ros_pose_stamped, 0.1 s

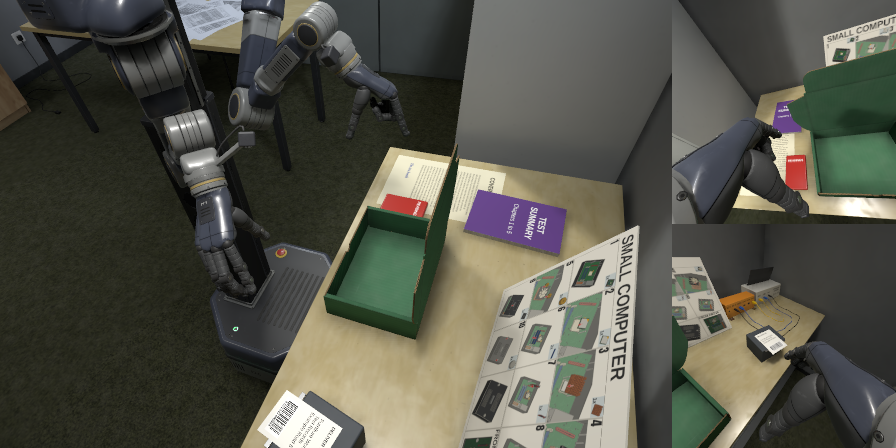R 311 -368 221, 42 9 -91, 26 -97 2, 96, tips 15 -12 123, 21 106 124, 4 106 125, -13 107 122, -28 104 102. L 416 -14 261, 8 -26 -96, -93 -37 2, 71, tips 15 12 123, 15 -104 124, 6 -44 75, -10 -40 67, -21 -39 61. Base. Camera 654 -724 786, -31 61 -73, 93 37 -9
right_pose: {position: {x: 0.3105, y: -0.3681, z: 0.2212}, orientation: {x: -0.967, y: -0.130, z: -0.217, w: 0.016}}
right_gripper: {position: 0.0960}
right_thumb: {thumb_x: 0.0149, thumb_y: -0.0120, thumb_z: 0.1231}
right_index: {index_x: 0.0209, index_y: 0.1056, index_z: 0.1242}
right_middle: {middle_x: 0.0039, middle_y: 0.1056, middle_z: 0.1253}
right_ring: {ring_x: -0.0126, ring_y: 0.1067, ring_z: 0.1216}
right_little: {little_x: -0.0282, little_y: 0.1043, little_z: 0.1022}
left_pose: {position: {x: 0.4164, y: -0.0141, z: 0.2614}, orientation: {x: 0.819, y: -0.557, z: 0.110, w: 0.087}}
left_gripper: {position: 0.0711}
left_thumb: {thumb_x: 0.0151, thumb_y: 0.0123, thumb_z: 0.1230}
left_index: {index_x: 0.0154, index_y: -0.1036, index_z: 0.1244}
left_middle: {middle_x: 0.0060, middle_y: -0.0439, middle_z: 0.0748}
left_ring: {ring_x: -0.0097, ring_y: -0.0398, ring_z: 0.0674}
left_little: {little_x: -0.0209, little_y: -0.0385, little_z: 0.0607}
base: {forward: 0.0000, left: 0.0000, turn_left: 0.000}

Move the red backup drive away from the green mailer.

right_pose: {position: {x: 0.3104, y: -0.3679, z: 0.2213}, orientation: {x: -0.967, y: -0.130, z: -0.218, w: 0.016}}
right_gripper: {position: 0.0820}
right_index: {index_x: 0.0169, index_y: 0.1056, index_z: 0.1242}
right_middle: {middle_x: 0.0049, middle_y: 0.0546, middle_z: 0.1053}
right_ring: {ring_x: -0.0126, ring_y: 0.0627, ring_z: 0.1136}
right_little: {little_x: -0.0262, little_y: 0.0754, little_z: 0.1092}
left_pose: {position: {x: 0.4163, y: -0.0139, z: 0.2615}, orientation: {x: 0.819, y: -0.557, z: 0.110, w: 0.087}}
left_gripper: {position: 0.0712}
left_thumb: {thumb_x: 0.0150, thumb_y: 0.0119, thumb_z: 0.1231}
left_index: {index_x: 0.0152, index_y: -0.1057, index_z: 0.1242}
left_middle: {middle_x: 0.0060, middle_y: -0.0438, middle_z: 0.0745}
left_ring: {ring_x: -0.0097, ring_y: -0.0399, ring_z: 0.0665}
left_little: {little_x: -0.0205, little_y: -0.0386, little_z: 0.0601}
base: {forward: -0.0001, left: 0.0002, turn_left: 0.000}
